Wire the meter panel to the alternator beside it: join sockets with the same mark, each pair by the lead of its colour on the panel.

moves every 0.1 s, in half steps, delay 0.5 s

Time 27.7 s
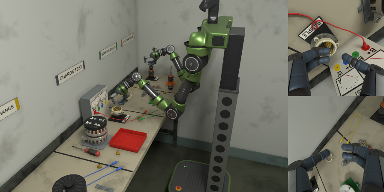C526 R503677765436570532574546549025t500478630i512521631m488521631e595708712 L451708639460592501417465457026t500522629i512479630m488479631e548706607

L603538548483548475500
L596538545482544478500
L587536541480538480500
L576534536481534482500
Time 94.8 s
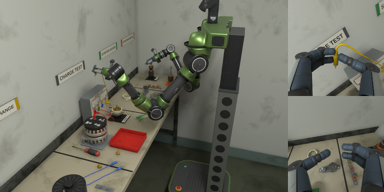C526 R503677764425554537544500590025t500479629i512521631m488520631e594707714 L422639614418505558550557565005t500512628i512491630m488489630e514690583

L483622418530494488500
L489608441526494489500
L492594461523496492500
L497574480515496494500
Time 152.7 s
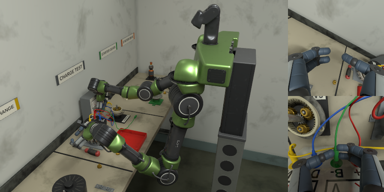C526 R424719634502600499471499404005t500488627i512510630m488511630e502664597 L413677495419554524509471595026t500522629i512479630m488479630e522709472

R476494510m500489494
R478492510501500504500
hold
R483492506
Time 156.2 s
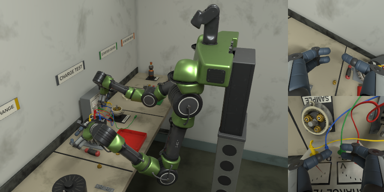C526 R430705638489599507465502406021t500481629i512519631m488518630e509674596 L413678495419554524509471595026t500522629i512479630m488479630e522709472

R604446551511510528500
R598452545509504527500
R592458538508498523500
R582464530505494519500
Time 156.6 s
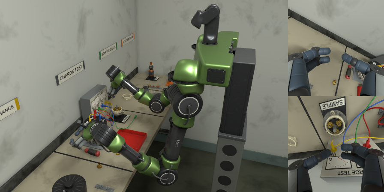C526 R446694648475595519454505411021t500481629i512519631m488518630e520686597 L413678496419554524509471595026t500522629i512479630m488479630e522709472

R574468524504490515500
R563472519503492512500
R552478516
R535484509501498502500
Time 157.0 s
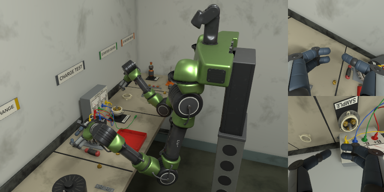C526 R464684657459588526449502414021t500481629i512519631m488518630e532694599 L413678496419554524509471595026t500522629i512479630m488479630e522709472

hold
R506496500
hold
R502498499
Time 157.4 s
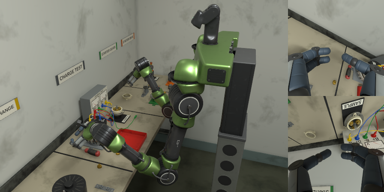C526 R476679661450583526453499412021t500481629i512519631m488518630e542699601 L413677496419554524509471595026t500522629i512479630m488479630e522709472

hold
B500495500
B498484502
B497468504
B496456505
B495450504
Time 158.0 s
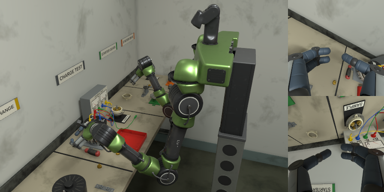C526 R479677662450582526453499411021t500481629i512519631m488518630e543699602 L413678496419554524509471595026t500522629i512479630m488479630e522709472

B495451504
B496459504
B498474503
B499491501
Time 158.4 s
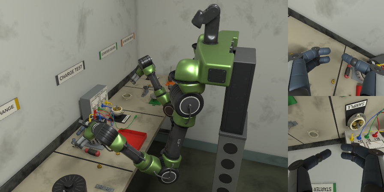C526 R480677664450582526454500411021t500481629i512519631m488518630e546699608 L414678497419554524508471595026t500522629i512479630m488479630e525709478

hold
hold
hold
hold
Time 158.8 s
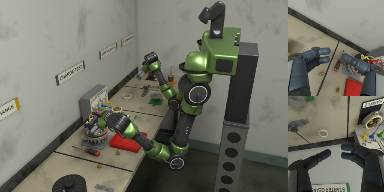C526 R490678687449582524455499411021t500481629i512519631m488518630e554699626 L427677519418553522507472596026t500522629i512479630m488479630e535709496

hold
hold
hold
hold
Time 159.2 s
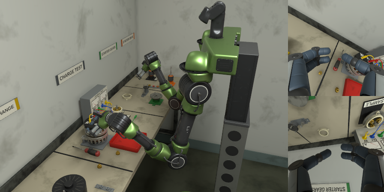C526 R489677686449582525455500410021t500481629i512519631m488518630e555699628 L426678518419554522507471595026t500522629i512479630m488479630e536709498

hold
hold
hold
L506500507493506506500
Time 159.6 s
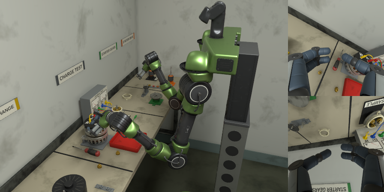C526 R490677688449582525455499411021t500481629i512519631m488518630e555699628 L427677520418554522507471596026t500522629i512479630m488479630e536709498

L508506514488514509500
L514514529479524516500
L520520544472532520500
L527528563460542523500
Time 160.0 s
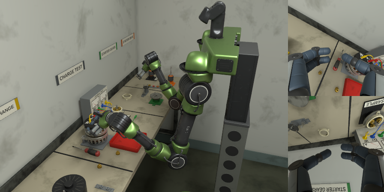C526 R490677687449582525455500411021t500481629i512519631m488518630e555699628 L427678519419554522507471595026t500522629i512479630m488479630e536709498

L533534578453550525500
L535540588444554525500
L537542594439556526500
L535540594437556527500
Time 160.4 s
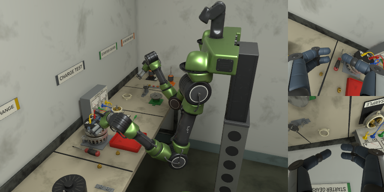C526 R490677687449582525455499411021t500481629i512519631m488518630e555699628 L428679522418551525515478596026t500522629i512479630m488479630e537709498

L534540592435554529500
L534538590436554531500
L535536588434554534500
L535534586437552537500
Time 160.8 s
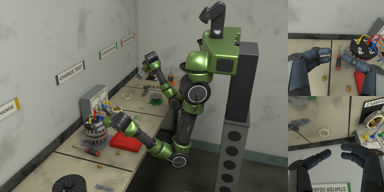C526 R490677687449582525455499411021t500481629i512519631m488518630e555699628 L433685535419547535544510590026t500522629i512479630m488479630e539709500

L534534582438552539500
L533534580440554540500
L533530578443556542500
L532530576447558543500
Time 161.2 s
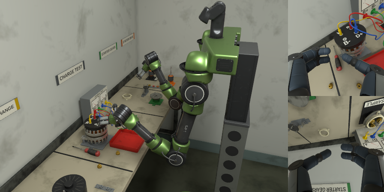C526 R490677687449582525455499411021t500481629i512519631m488518630e555699628 L439692552423548542564551558026t500522629i512479630m488479630e538709504

L532528576449560544500
L534528574452562546500
L534526574452562546500
L533526572453564543500
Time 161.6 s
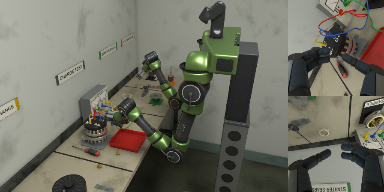C526 R490677687449582525455499411021t500481629i512519631m488518630e555699628 L445699568427548549559580510026t500522629i512479630m488479630e538709508

L531524571455566543500
L531524571457570540500
L531522571458570538500
L533520570458572536500
